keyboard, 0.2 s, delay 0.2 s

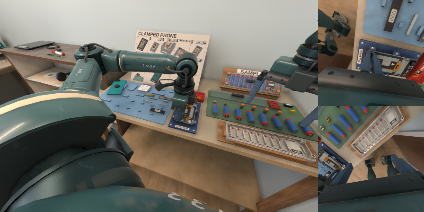R 309 214 245, 0 100 0, 67 0 -74, 110. L 82 349 358, 0 100 1, 34 -1 94, 6. Base. Head 48 40. Camera 390, 0 64 77, 100 0 0

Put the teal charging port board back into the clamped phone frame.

L> r9 x6
